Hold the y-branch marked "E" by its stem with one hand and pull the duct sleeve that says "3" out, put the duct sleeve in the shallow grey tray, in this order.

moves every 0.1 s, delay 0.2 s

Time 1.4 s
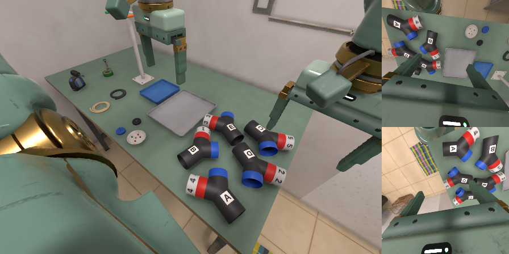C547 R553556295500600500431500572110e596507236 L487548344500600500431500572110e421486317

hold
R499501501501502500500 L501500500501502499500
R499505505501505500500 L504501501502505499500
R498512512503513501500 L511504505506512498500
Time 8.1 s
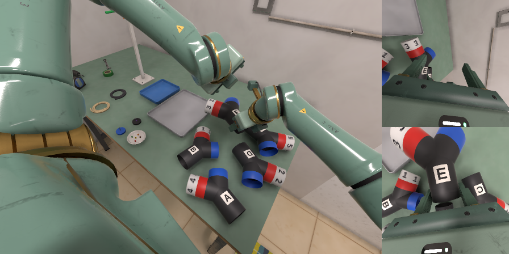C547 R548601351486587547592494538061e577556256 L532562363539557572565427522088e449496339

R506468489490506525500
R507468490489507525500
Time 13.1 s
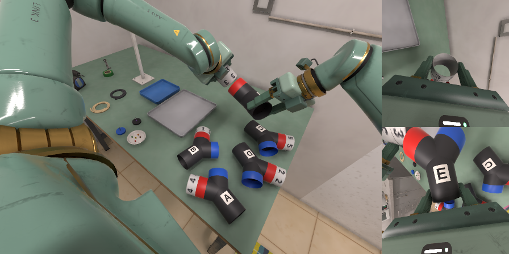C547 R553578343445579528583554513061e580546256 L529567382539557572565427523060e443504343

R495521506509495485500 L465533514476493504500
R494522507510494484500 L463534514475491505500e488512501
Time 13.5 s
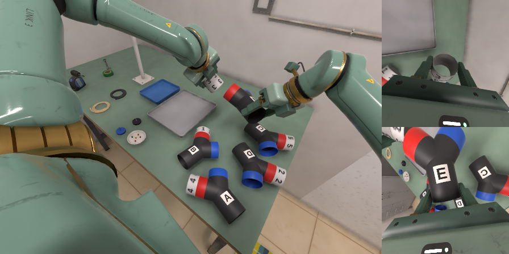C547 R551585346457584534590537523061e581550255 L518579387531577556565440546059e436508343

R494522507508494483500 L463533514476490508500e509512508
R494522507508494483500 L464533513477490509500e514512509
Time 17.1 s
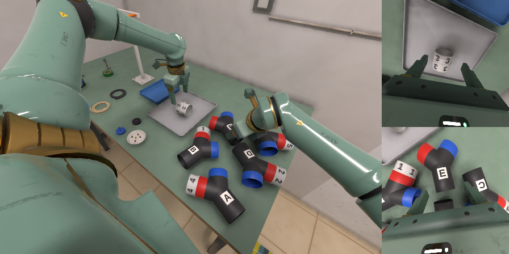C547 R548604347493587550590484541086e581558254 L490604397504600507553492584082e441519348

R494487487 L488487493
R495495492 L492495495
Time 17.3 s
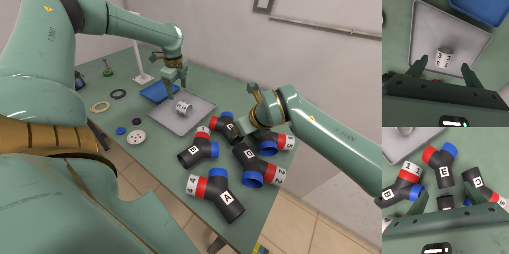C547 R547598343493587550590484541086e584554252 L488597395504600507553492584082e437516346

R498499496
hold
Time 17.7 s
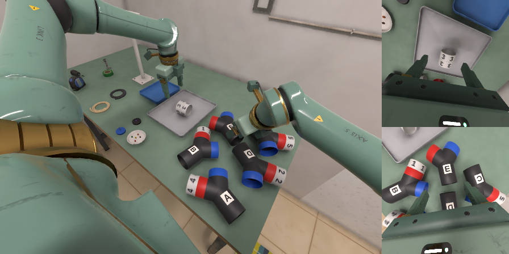C547 R545596340492587549590485541086e587552251 L486595394504600506553493584082e433516344

R499499500
hold
hold
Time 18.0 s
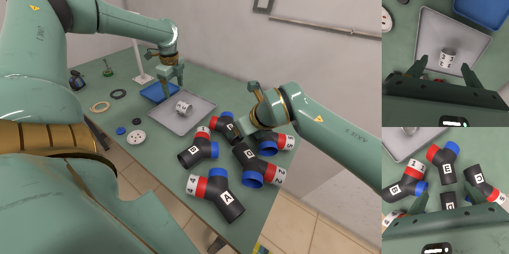C547 R545596340492587549590485541086e587552251 L486595394504600506553493584082e433516345

hold
hold
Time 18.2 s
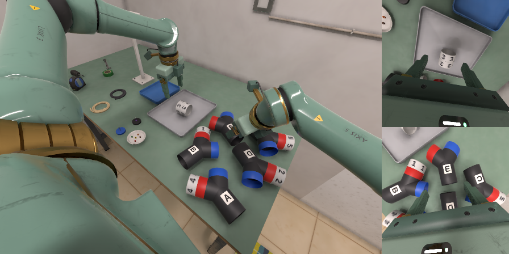C547 R545596341492587549590485541086e587552251 L485595394504600506553493584082e433516345

hold
hold
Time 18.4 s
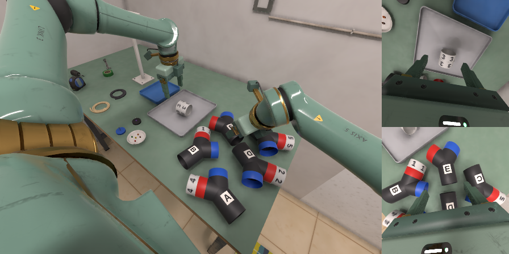C547 R545596341492587549590485541086e587552251 L485595394504600506553493584082e433516345

hold
hold
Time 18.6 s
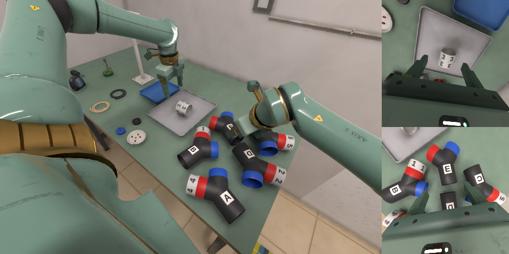C547 R545596341492587549590485541086e587552251 L485595394504600506553493584082e433516345

hold
hold
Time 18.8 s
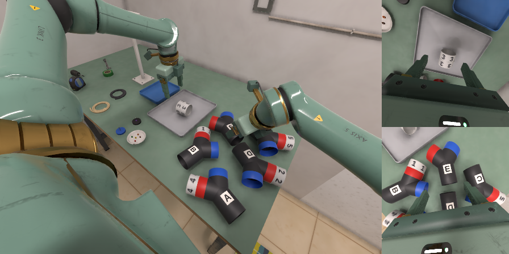C547 R545596341492587549590485541086e587552251 L485595394504600506553493584082e433516345

done
